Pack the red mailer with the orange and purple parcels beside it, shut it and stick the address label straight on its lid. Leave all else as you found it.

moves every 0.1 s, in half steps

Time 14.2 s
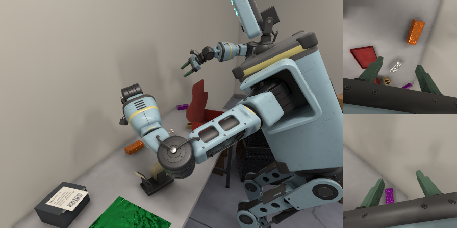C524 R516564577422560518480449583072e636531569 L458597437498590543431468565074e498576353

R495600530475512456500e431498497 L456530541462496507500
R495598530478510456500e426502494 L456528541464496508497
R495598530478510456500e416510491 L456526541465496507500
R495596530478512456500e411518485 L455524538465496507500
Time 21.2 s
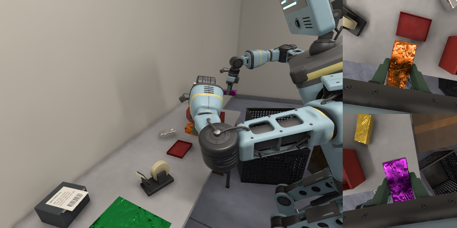C524 R595600552485598509550500587044e678538542 L522600425485598509550500587044e526566346

hold
L493504503
hold
hold
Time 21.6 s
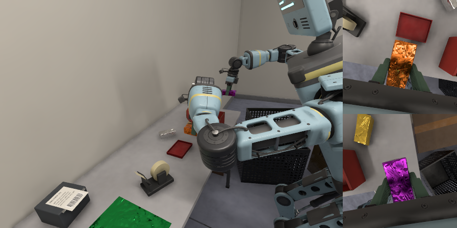C524 R593601553485599508550500587044e678538542 L520601426485598509550500587044e526566346

hold
hold
hold
R483502478 L503500507
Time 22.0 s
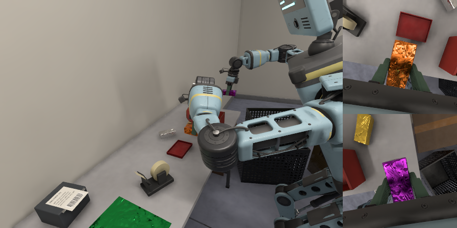C524 R593601552485599508550500586044e678538542 L521600426485598509550500587044e526566346

R464504452 L507500511
R448506432 L506502513
R440506423e431478497 L506502513
R437506419 L508500514
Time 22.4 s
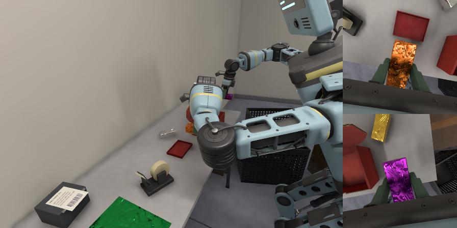C524 R581602537485599509550500587044e667535542 L522601429485598509550500587044e526567349

R438504417 L508500514
R438506417 L506500513
R436508418e416486481 L507502511
R435512419e413486474 L509502512
